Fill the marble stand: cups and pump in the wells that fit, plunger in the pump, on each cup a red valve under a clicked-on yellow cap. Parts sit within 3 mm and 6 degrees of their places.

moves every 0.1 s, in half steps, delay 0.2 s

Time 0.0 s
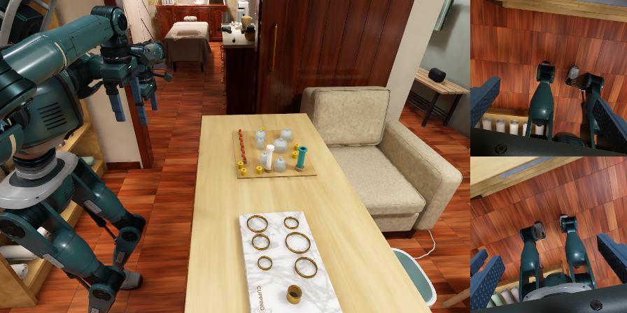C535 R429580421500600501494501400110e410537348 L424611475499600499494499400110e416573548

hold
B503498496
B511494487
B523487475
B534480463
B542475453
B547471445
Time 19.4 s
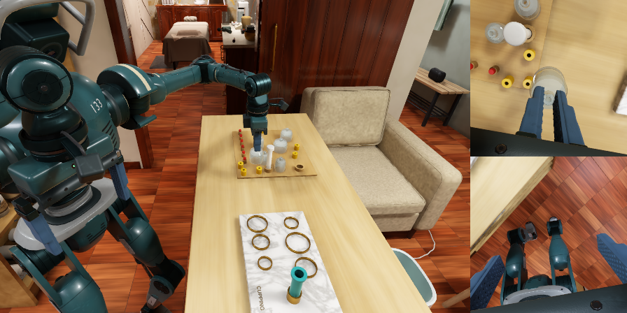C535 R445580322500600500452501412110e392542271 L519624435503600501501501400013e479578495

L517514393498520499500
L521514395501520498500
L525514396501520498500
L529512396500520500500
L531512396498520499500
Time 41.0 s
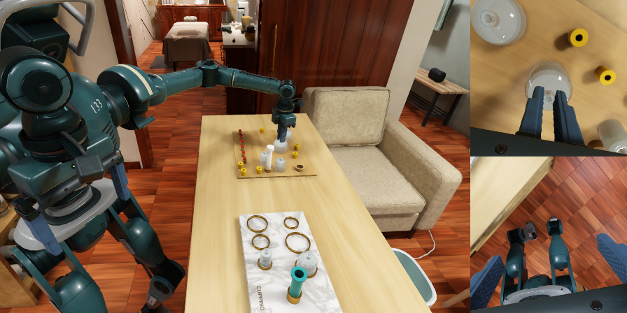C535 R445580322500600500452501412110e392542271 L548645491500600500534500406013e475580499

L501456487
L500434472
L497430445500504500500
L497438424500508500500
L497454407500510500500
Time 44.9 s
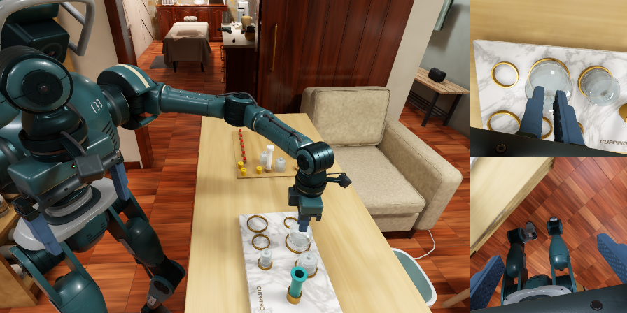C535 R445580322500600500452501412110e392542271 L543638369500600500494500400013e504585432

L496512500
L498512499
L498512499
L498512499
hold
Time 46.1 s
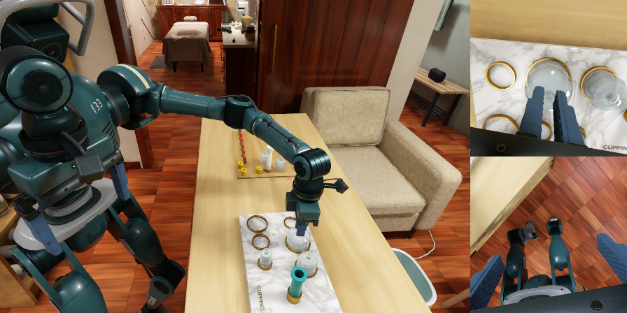C535 R445580322500600500452501412110e392542271 L542642369500600500494500400013e503587432

hold
hold
hold
L500498500
L500488500
L501476503500500500508
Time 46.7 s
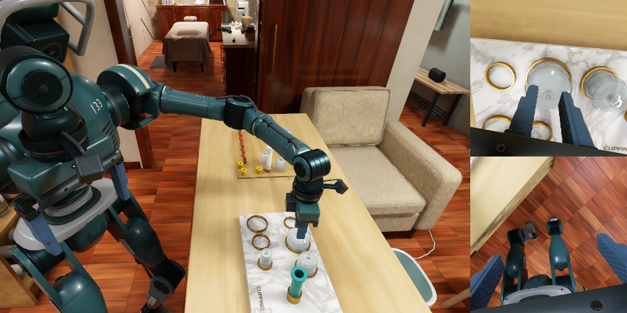C535 R445580322500600500452501412110e392542271 L542643369500600500494500400026e503587432

L509470523500498500500
L515470546500496500500
L522476572499492502500
L526484589499488502500e500484568
L525490597500486500500e496486573
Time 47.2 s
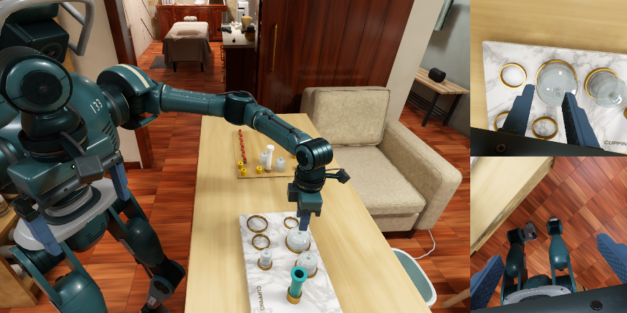C535 R445580322500600501452501412110e392542271 L544637374500600500495500400034e504585437

L522492598500486500500
L520496600500488500500
L515500602500488500500
L508500602500486500500
L502502601500486500500
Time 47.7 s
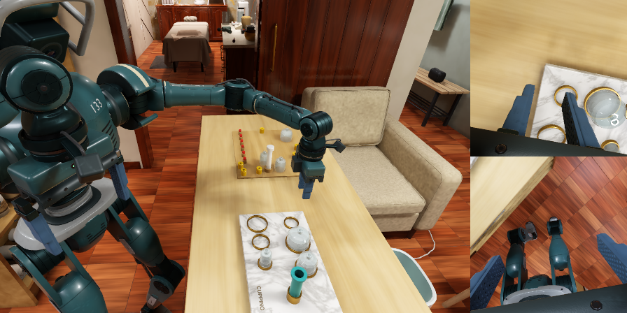C535 R445580322500600501452501412110e392542271 L551634403500600500508500400034e501583461

L494502600501486503500
L489504601501486503500
L483506601500486500500
L479508599500488500500
L478512592500490500500
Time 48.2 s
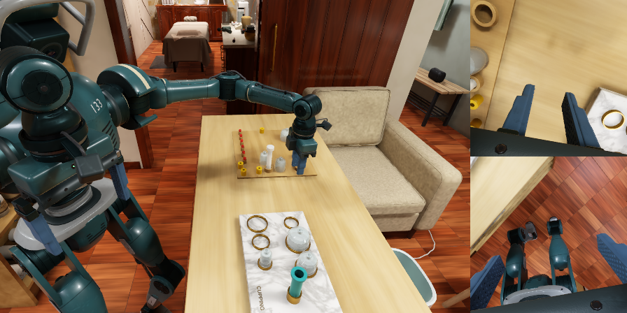C535 R445580322500600501452501412110e392542271 L550634428500600500520500402034e494583476

L478514579500492500500
L480516565
L485516550499498502500
L490518532
L495516518
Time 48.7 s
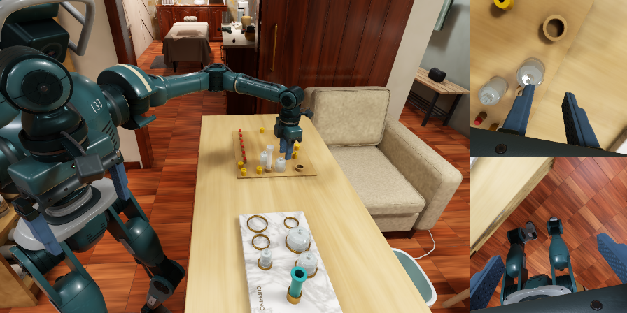C535 R445580322500600501452501412110e392542271 L544637453500600500529500404034e481581494

hold
hold
hold
L500500500
L500502500
L499508502
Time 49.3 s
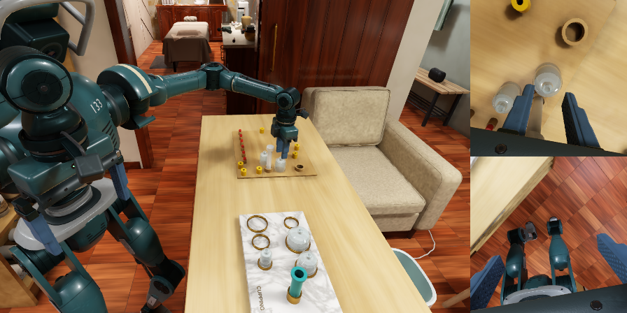C535 R445580322500600500452501412110e392542271 L543640456500600500529500404034e479581495

L499516502
L501518503
L500518500
L500514500
L500508500
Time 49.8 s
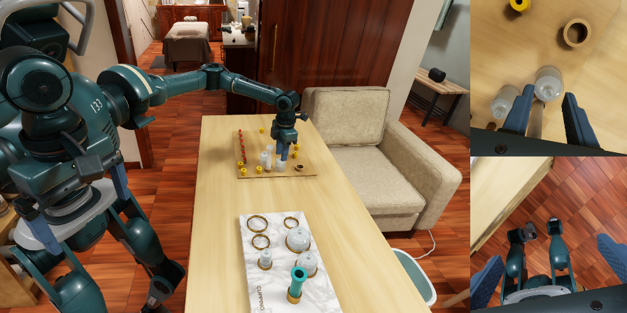C535 R445580322500600500452501412110e392542271 L543643456500600500529500404034e479582495

L500504500
hold
hold
L500500500500500500475
hold
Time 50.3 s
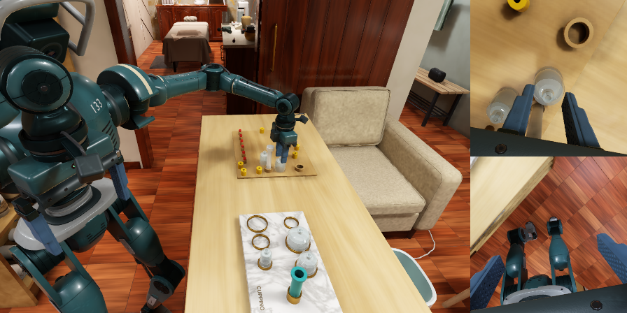C535 R445580322500600500452501412110e392542271 L543645456500600500529500404034e479582494

hold
hold
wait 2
L500498500500500500495
L500486500500500500504
L500474496
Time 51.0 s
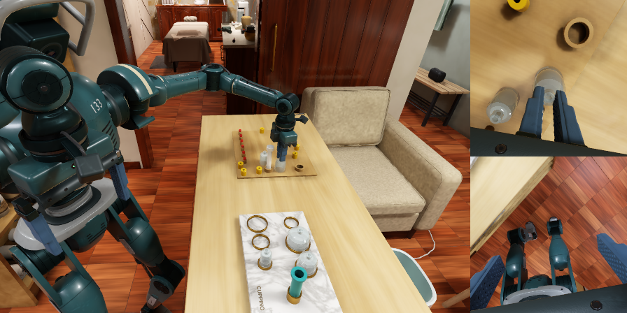C535 R445580322500600500452501412110e392542271 L543645456500600500529500404013e479582494

L501468475
L500468449500502500500e520496482
L500472421500504500500e531496469
L498478403500506500500
L497484396500506500500
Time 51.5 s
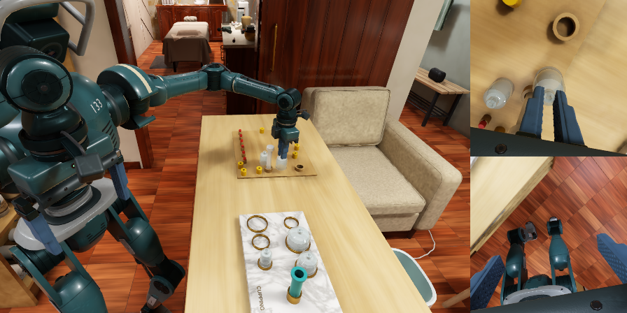C535 R445580322500600500452501412110e392542271 L543639451500600500529500404013e481581493

L494488397501506498500
L488490397501506498500
L482492395500506500500
L477494397500506500500
L472494399498506499500
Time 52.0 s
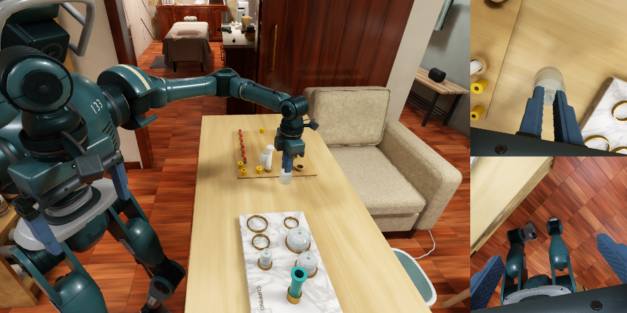C535 R445580322500600500452501412110e392542271 L541634420500600500523500403013e494583476

L465494401498506499500e525502441
L460496403500506500500e524496436
L455500404500506500500
L451502409498506499500
L451504415498506499500
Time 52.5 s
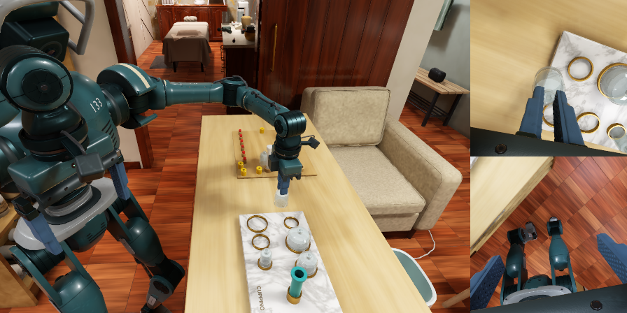C535 R445580322500600500452501412110e392542271 L533633395500600500518500402013e500584462

L454510425
L461516438
L471518453
L481516471
L490514486
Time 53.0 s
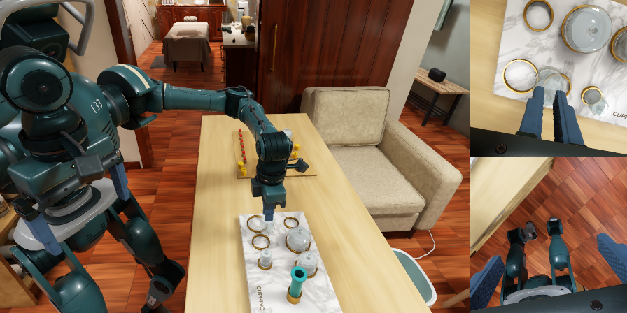C535 R445580322500600500452501412110e392542271 L521635373501600500514500401013e503586446

L496510494
hold
hold
hold
hold
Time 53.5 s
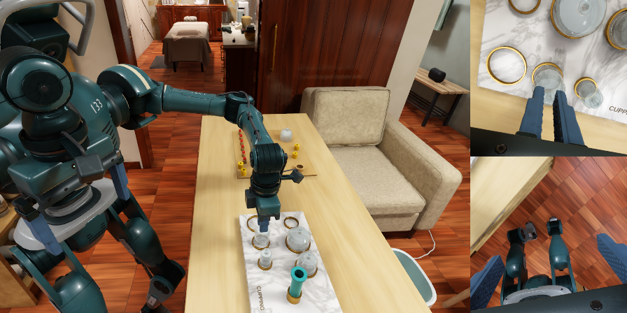C535 R445580322500600500452501412110e392542271 L518638369500600500514500401013e503588442

L497502501
L497506503
L497510503e500496504
L499512502
L501512498
L500512500
L500506500
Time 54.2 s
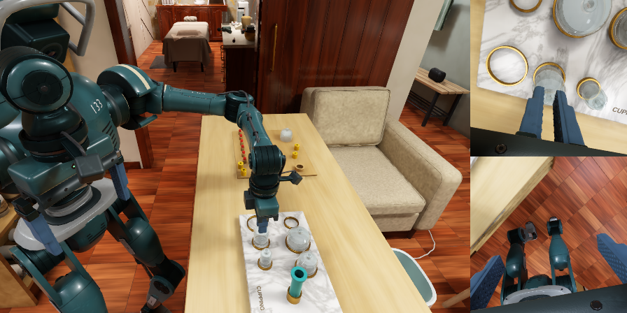C535 R445580322500600500452501412110e392542271 L518640370500600500514500401013e503588443

L500502500
hold
hold
L500502500
L500506500
hold
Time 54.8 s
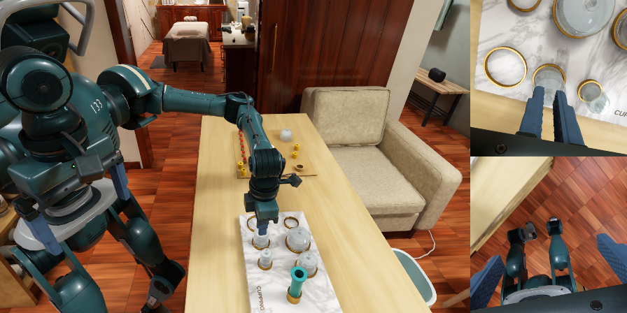C535 R445580322500600500452501412110e392542271 L518642369500600500514500401013e503589443

L498502499500502500513
hold
hold
hold
L500498500
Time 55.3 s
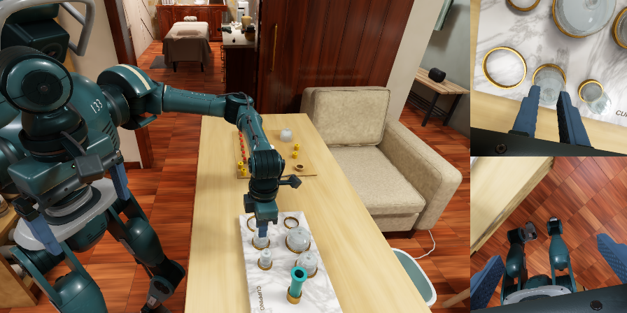C535 R445580322500600500452501412110e392542271 L517643369501600500513500401026e503589443

L500488500
L502476505500498500508
L505468526500494500500
L507468550500490500500
L508472574499480502500
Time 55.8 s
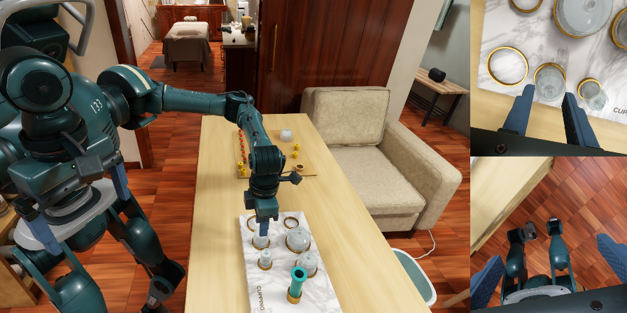C535 R445580322500600500452501412110e392542271 L518639370500600500514500401034e503588443

L510476592499470502500
L512480599500466500500
L510482596500468500500
L510484596501468503500
L512486597502468501500e464484578
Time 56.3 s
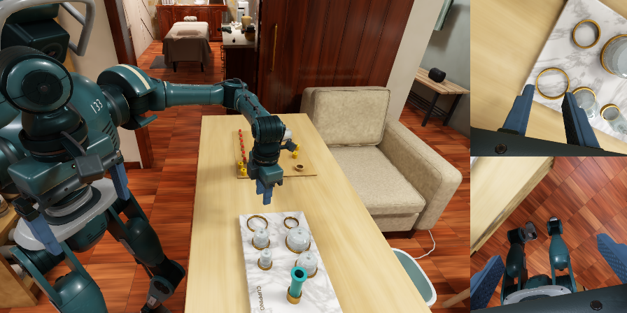C535 R445580322500600501452501412110e392542271 L520632393501600500537499407034e500585462

L512486597500468500500e461478573
L510486596500466500500
L510486596500466500500
L513484595500468500500
L512486597501468503500
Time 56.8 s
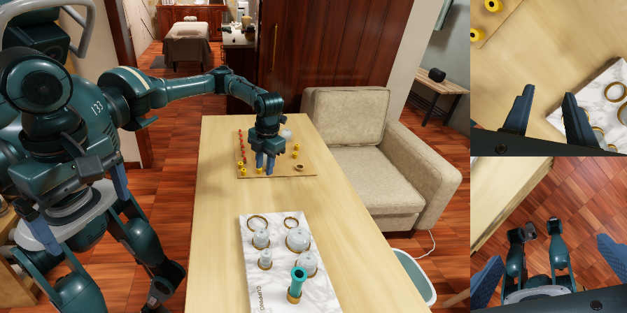C535 R445580322500600500452501412110e392543271 L523628419501600500564499423034e489581483

L512490597501468503500
L512494597500468500500
L511498594501468498500e450482541
L511504594500472500500
L511510590500480500500
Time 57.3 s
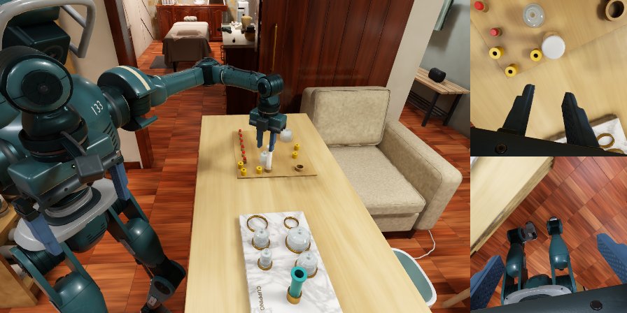C535 R445580322500600501452501412110e392543271 L527625446500600500584500446034e476578498

L510520574502490501500
L507528554
L502546529
L500558511500500500500
L499550502
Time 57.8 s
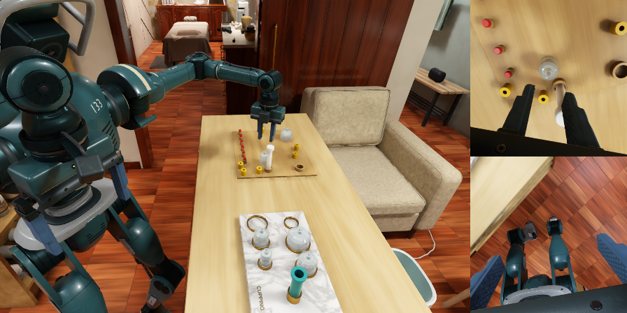C535 R445580322500600501452501412110e392542271 L529630466500600500590500457034e466576505

L500534500
L501516498
hold
hold
L500508500
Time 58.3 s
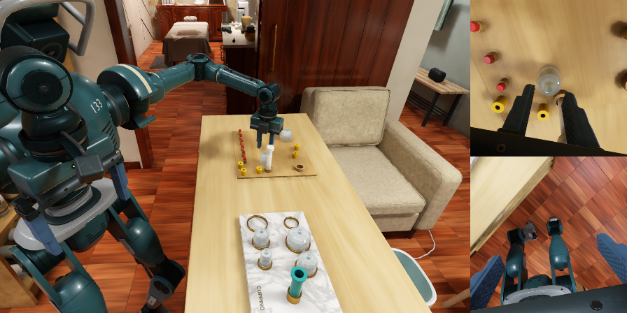C535 R445580322500600500452501412110e392542271 L529640466500600500590500457034e466576505

L501516503
L501520503
L502518501
L501514498
L500510500
L500506500
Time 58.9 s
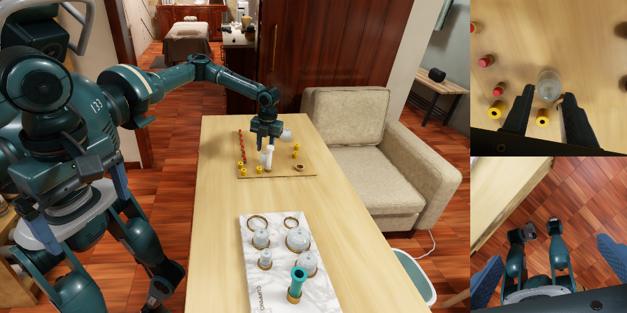C535 R445580322500600500452501412110e392542271 L530643467500600500590500457034e466576505

L500504500
hold
hold
L500500500500500500475
hold
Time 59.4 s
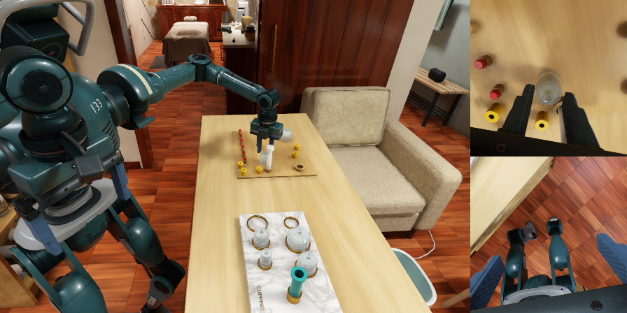C535 R445580322500600500452501412110e392542271 L530645467500600500590500457034e467576505

hold
hold
hold
hold
L500496500
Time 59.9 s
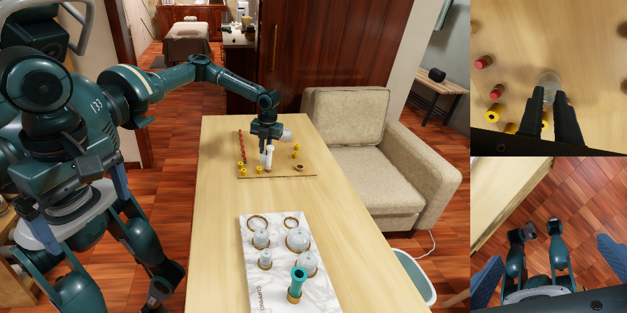C535 R445580322500600500452501412110e392542271 L530645467500600500590500457013e467576505

L500480500500500500495
L500458500
L500432500500500500504
L500412500
L502404501
L501408496
